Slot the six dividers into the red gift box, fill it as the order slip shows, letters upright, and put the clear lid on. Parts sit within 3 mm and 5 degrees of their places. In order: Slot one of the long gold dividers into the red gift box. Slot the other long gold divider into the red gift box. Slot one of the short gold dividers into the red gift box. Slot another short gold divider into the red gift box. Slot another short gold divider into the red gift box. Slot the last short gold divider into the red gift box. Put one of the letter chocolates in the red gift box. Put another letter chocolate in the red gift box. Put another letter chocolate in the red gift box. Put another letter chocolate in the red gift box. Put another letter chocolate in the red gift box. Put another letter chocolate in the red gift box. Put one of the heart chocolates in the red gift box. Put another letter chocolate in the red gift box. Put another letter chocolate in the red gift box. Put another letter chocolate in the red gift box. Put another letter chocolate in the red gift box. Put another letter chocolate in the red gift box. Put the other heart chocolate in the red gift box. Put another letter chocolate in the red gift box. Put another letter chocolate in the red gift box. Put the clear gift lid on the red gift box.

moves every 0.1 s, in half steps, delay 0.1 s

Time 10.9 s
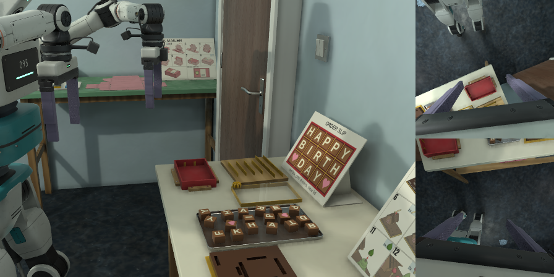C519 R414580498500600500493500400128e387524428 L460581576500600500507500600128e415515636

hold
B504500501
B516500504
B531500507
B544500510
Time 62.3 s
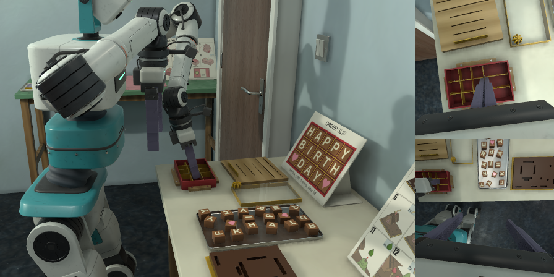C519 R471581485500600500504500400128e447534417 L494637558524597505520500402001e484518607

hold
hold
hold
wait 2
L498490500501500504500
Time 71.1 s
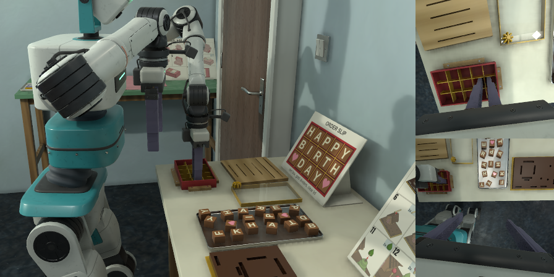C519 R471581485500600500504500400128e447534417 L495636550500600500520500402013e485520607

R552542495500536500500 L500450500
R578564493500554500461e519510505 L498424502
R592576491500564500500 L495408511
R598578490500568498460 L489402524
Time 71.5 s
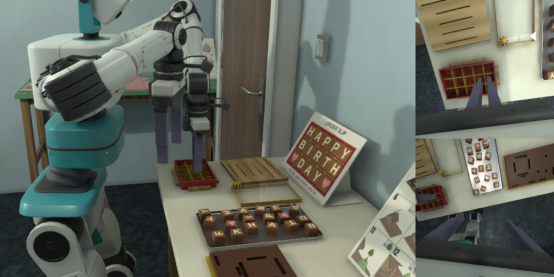C519 R482590484499600500478500403112e450536418 L495625550500600500520500402013e482514610

R600580490500568498500 L478400545
R602580490500568498482 L471400567
R602580490499568496500 L466404577
R600580490499568496484e547514530 L465412580
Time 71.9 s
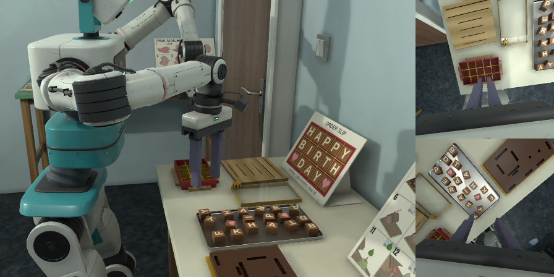C519 R504607482498600500432499427053e459540422 L491602559501600500520500402013e473503626

R596578491500566498500e549514535 L463436580
R590570491500562498496 L463462580
R564550493499544496500 L463484582
R536530497499524496500 L465498582e444518576
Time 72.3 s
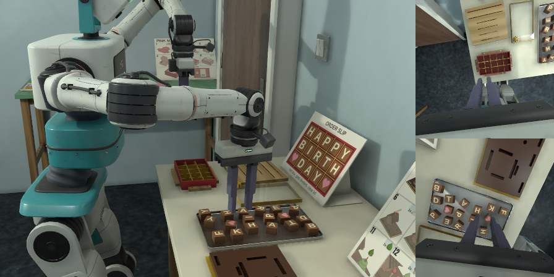C519 R525625479498600500405498468033e470544430 L483588577501600499520499402013e458500646

R516516500 L463502580e442524573
R504510501500502498500 L463500580e440534573
R502506500 L465500580e442556577
R500504500 L465502580e444572575
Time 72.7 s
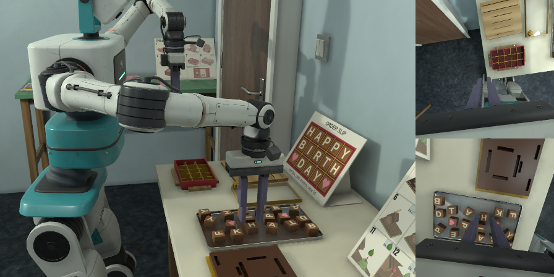C519 R529629479499600500402499479033e473546432 L474587595501600499520499402013e445506663

R500502500 L466502577
L471500569
L478502547e464556533
L489502526e486536516
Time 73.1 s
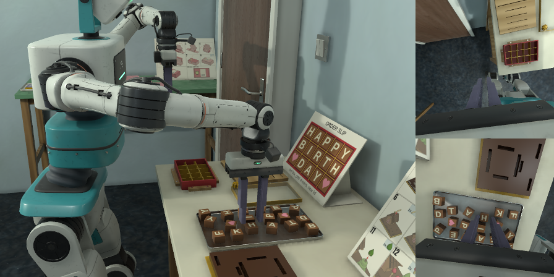C519 R529630479500600500402500479033e473546432 L467587612501600499520499402013e431522678

L497500510
hold
hold
hold
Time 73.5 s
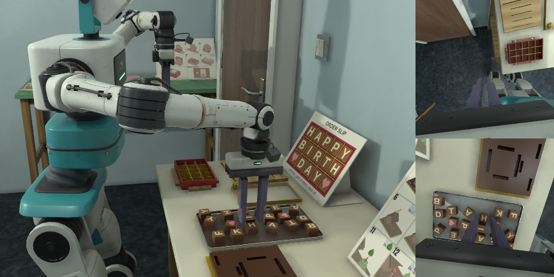C519 R529630479500600500402500479033e473546432 L466587615500600500520500402013e429527680

R502504500
R504508499
R504512497
R502516498
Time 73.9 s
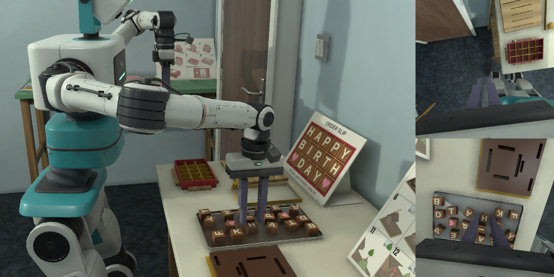C519 R530631479500600500402500479033e473547432 L466587615500600500520500402013e429527680

R500516500
R500510500
hold
hold
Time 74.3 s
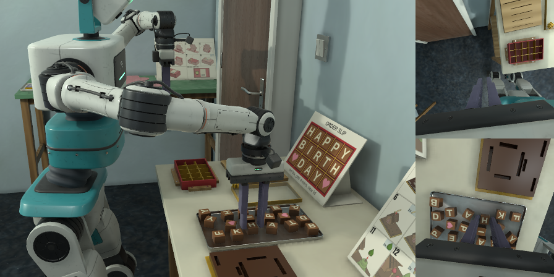C519 R530634478500600500402500479033e473548433 L466587615500600500520500402013e429527680

R500500500500500500497
hold
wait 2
R500500500500500500497
hold
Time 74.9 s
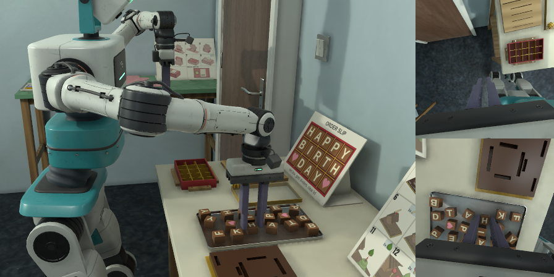C519 R530634478500600500402500479030e473548433 L466587615500600500520500402013e429527680

R500500500500500500497
hold
R500500500500500500497
R500500500500500500497
hold
R500500500500500500497
hold
R500498500
R500490500
R500478502
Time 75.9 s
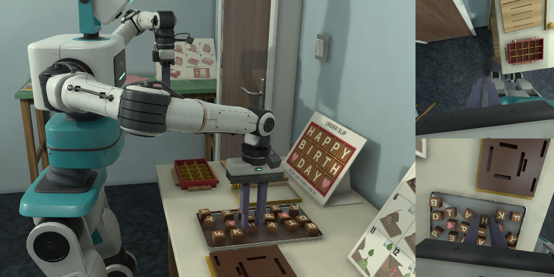C519 R530634478500600500402500479026e473548433 L466587615500600500520500402013e429527680

R500464502
R497458506500504500500
R490470532500516500500
R480488559500528500500
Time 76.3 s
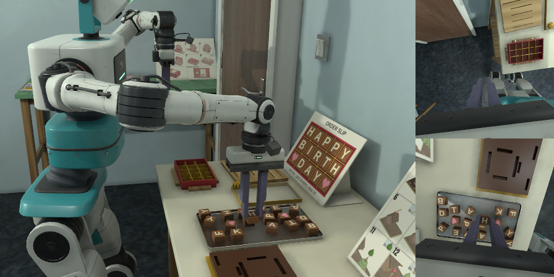C519 R530626480500600500402500482026e473545432 L466587615500600500520500402013e429527680

R470498589500538500500e529488532
R465500610500548500500e539484547
R462500618500552502500
R460500619502554502500
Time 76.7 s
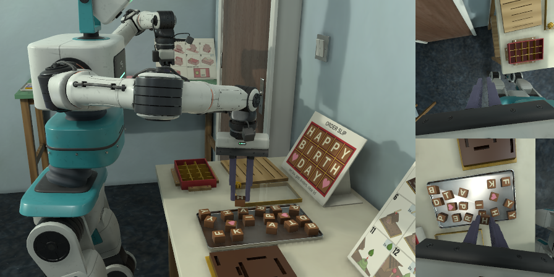C519 R523625501500600499401500513026e479543439 L466587615500600500520500402013e429526680

R462500616502554500500
R462500616502554500500
R462500618502554500500
R462500618500554500500e534492596
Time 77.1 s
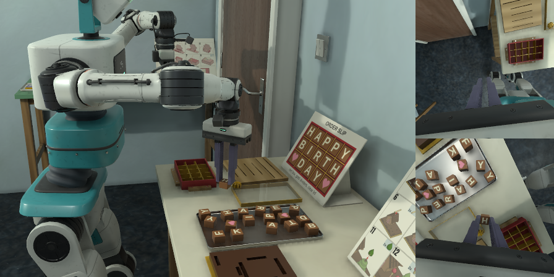C519 R514625527500600500415500552026e489542455 L466587615500600500520500402013e429526680

R462500618500554500500
R462498618502552500500
R460500617502552500500
R462500614502554500500
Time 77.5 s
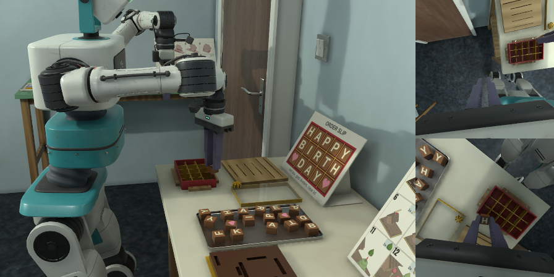C519 R505625557500600500446500584026e496542484 L466587615500600500520500402013e430526680

R463500612502552500500
R466500602500546500500
R477502570500532500500
R489504538502518500500
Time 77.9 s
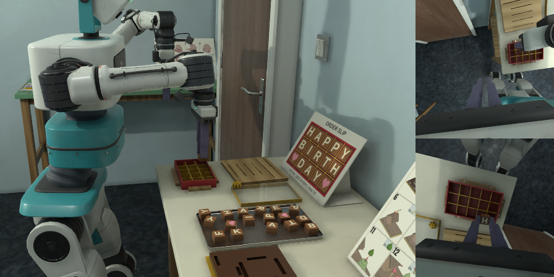C519 R497625578499600499477501597026e494543505 L466587615500600500520500402013e430526680

R496506515
R501506504
R502506500
R500506500
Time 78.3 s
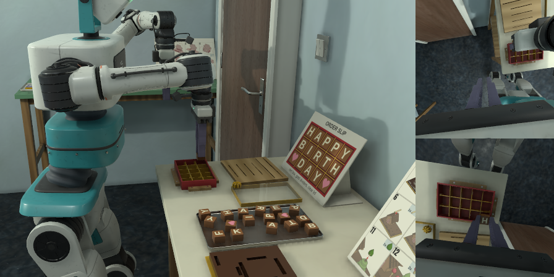C519 R497626580500600500480500598026e494544507 L466587615500600500520500402013e429526680

hold
hold
hold
R502502498
R502508498500502498500
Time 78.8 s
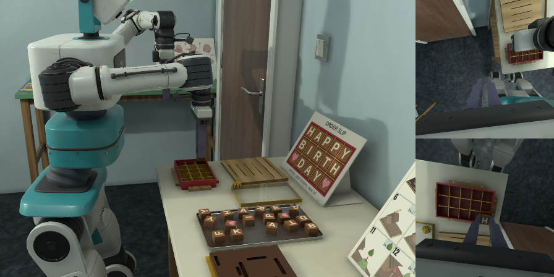C519 R497627580500600500480500598026e494544507 L466587615500600500520500402013e429526680

R500516500
R498520500500500500500
R500516500
R502510500500500500507
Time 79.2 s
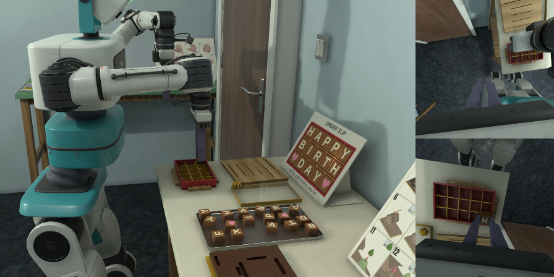C519 R497631580500600500481500598026e494546507 L466587615500600500520500402013e429526680

hold
hold
hold
hold
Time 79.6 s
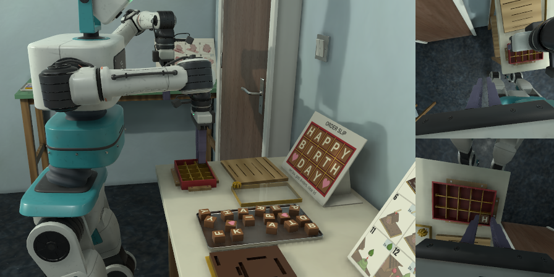C519 R497631580500600500481500598033e494546507 L466587615500600500520500402013e429526680

hold
R500496500
R500492500
R500486498
R503482492500498500500
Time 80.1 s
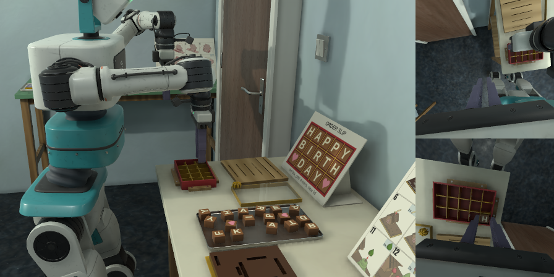C519 R497630580500600500481500598033e494545507 L466587615500600500520500402013e429526680

R516488468500488500500
R530496437500478500500
R542500407500470500500 L500500500
R549500390500466500500
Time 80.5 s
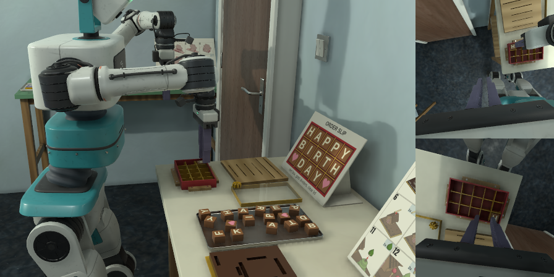C519 R503628567501600500466500594033e496544494 L466587615500600500520500402013e429527680

R553500386500464502500
R553500386498462502500e493494404
R552500384498462500500e485492407
R552500384498462500500
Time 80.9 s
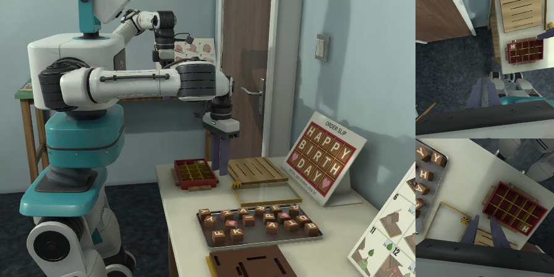C519 R513628545500600501444499583033e495543476 L466587615500600500520500402013e429527681

R552500384498462500500
R553500386500462500500
R553500386500462500500
R552500384498462500500
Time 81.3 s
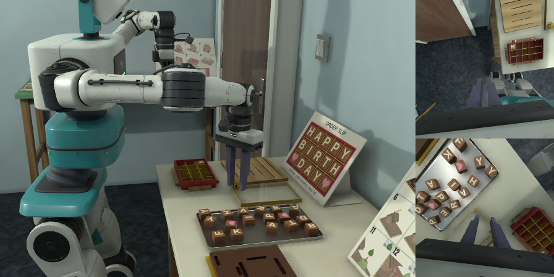C519 R526628515500600501420499560033e488544453 L466587615500600500520500402013e429527680

R552500384498460498500
R553500386498462498500
R551500390500464500500e479502469
R547502401500466500500
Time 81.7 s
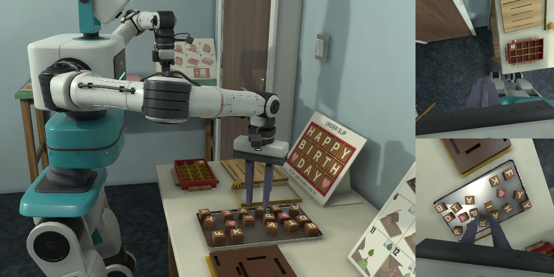C519 R536628493500600500408500538033e483546444 L466587615500600500520500402013e429527680

R532502429498476498500
R517504461498486498500
R508506485
R504508497500498500500
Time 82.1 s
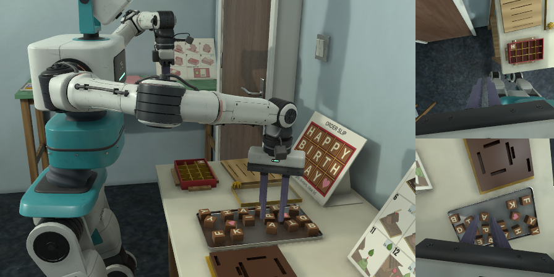C519 R543629479500600500403500523033e480546440 L466587615500600500520500402013e429527680

R500506502
R500504502
hold
R500502500
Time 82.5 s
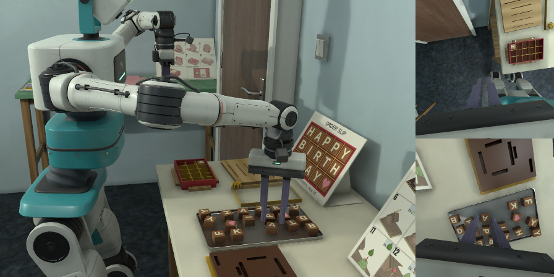C519 R543630479500600501403500523033e480547440 L466587615500600500520500402013e429527680

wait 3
R498502500
R498506502
R500512500
R500516500
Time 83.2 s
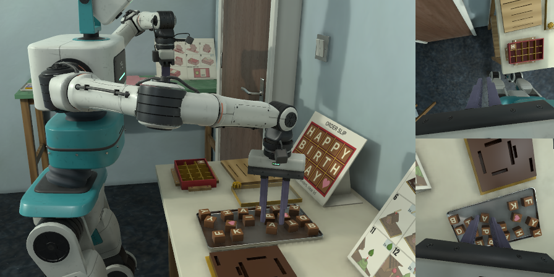C519 R543631479500600500403500523033e480547440 L466587615500600500520500402013e429527680

R500514500
R500510500
hold
hold
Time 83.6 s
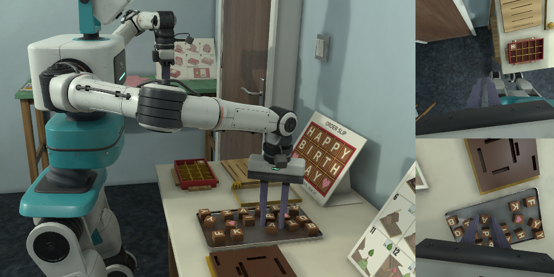C519 R543634479500600500403500523033e480549441 L466587615500600500520500402013e429527680

R500500500500498500497
hold
hold
R500500500500500500497
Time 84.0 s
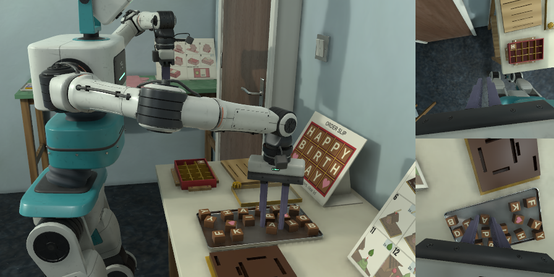C519 R543634479500600500402500522030e480549441 L466587615500600500520500402013e429527680

hold
R500500500500500500497
hold
R500500500500500500497
R500500500500502500497
hold
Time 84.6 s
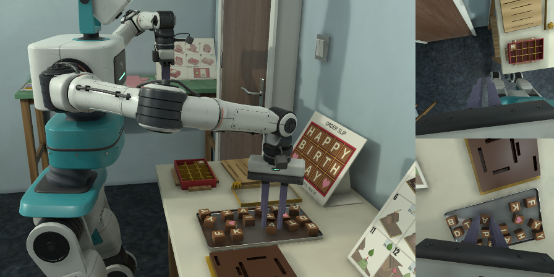C519 R542634479500600500403500522026e480549441 L466587615500600500520500402013e429527680

R500500500500500500497
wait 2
R500490500
R500478500
R500464502
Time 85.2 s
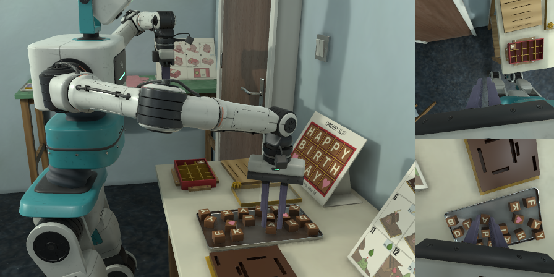C519 R542633479500600500403500522026e480548441 L466587615500600500520500402013e429527680

R497458506500502500500
R487468526500510500500
R475486550500518500500
R465496580500526500500
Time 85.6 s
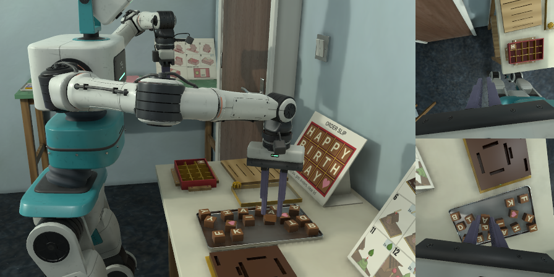C519 R541625482500600500403500526026e480545440 L466587615500600500520500402013e429527680

R455500599500534500500e520488529
R449500608500538500500e526482541
R447500608500540502500e526488545
R447500608500540502500
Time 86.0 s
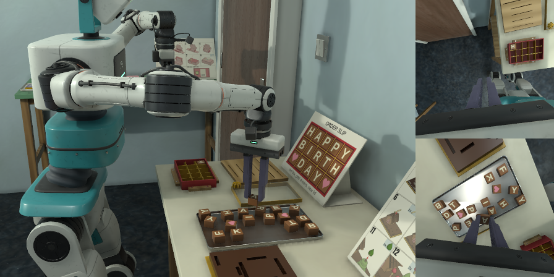C519 R532625502501600500412501548026e484542446 L466587615500600500520500402013e429527680

R449500608500540500500
R449500608502540500500
R449500608502538500500
R449500608500538502500
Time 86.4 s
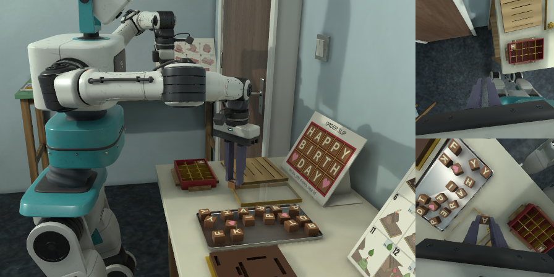C519 R520625527500600500431500572026e490541460 L466587615500600500520500402013e429527680

R449500610500540502500
R449500608502540500500e515492591
R448500606502538500500
R452500602502538500500
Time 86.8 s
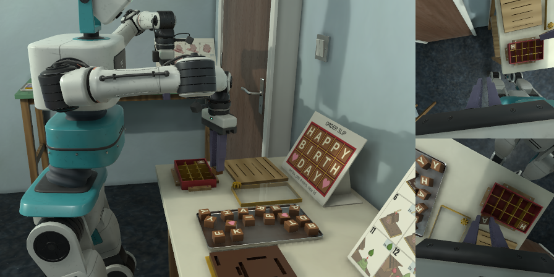C519 R509625551500600500455500589026e495541479 L466587615500600500520500402013e429526680

R454502593502534500500
R469502565500524500500
R485502534500512500500
R494504513502504500500
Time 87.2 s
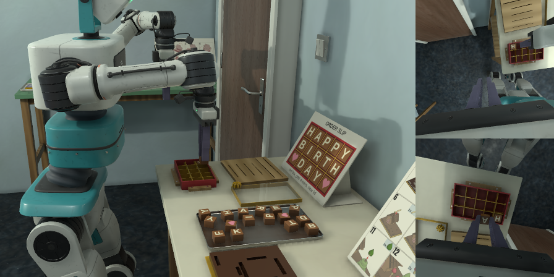C519 R499625570500600499478501598026e495541498 L466587615500600500520500402013e429526680

R498508502
R502508500
R502506500
R500502500
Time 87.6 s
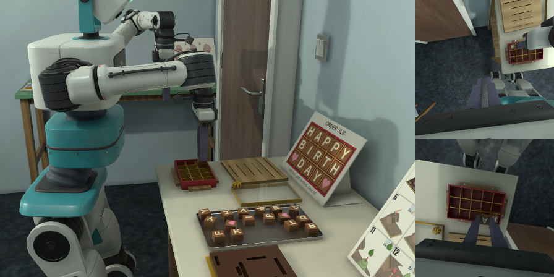C519 R499627572500600500480500598026e495542499 L466587615500600500520500402013e429527680

hold
hold
R500504500
R500510500500502500500
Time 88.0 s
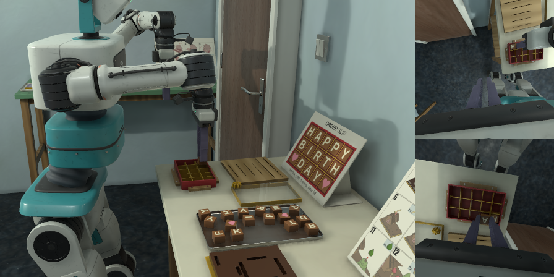C519 R499627572500600500480500598026e495542499 L466587615500600500520500402013e429527680

R500518500
R502524500
R502522498
R500514500500500500507
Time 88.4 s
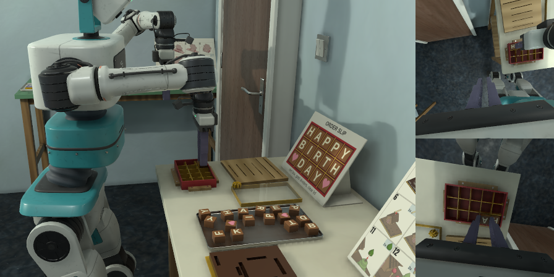C519 R499631572500600500481500598026e495544500 L466587615500600500520500402013e429527680

hold
hold
hold
hold
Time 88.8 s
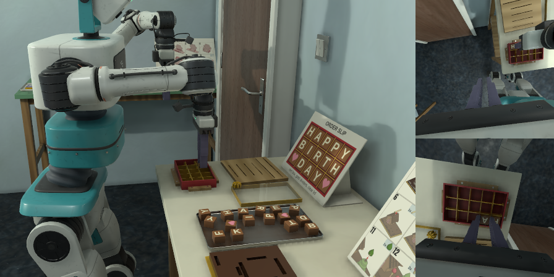C519 R499633572500600500481500598033e495545500 L466587615500600500520500402013e429527680

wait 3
R500496500
R500488500
R502480498
R505478493
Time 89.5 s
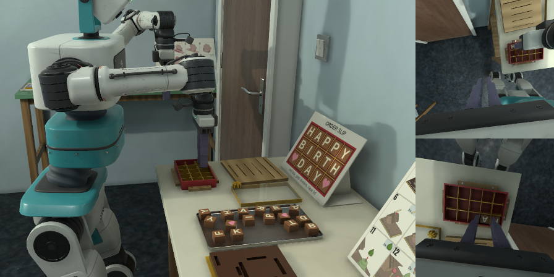C519 R499631572500600500481500598033e495544500 L466587615500600500520500402013e429527680

R523486475500504500500
R544494451500510500500
R563500429500516500500
R577500413500518500500
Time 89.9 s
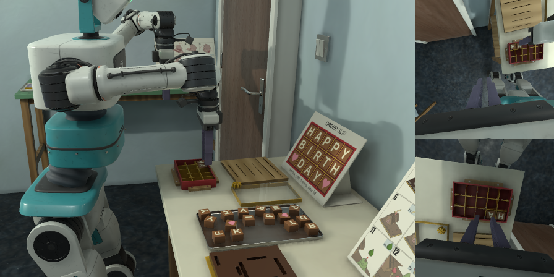C519 R504628566500600500484500599033e496542494 L466587615500600500520500402013e429527680

R582500406500518500500
R582500406500520500500
R584500407498520500500
R584500407498520500500
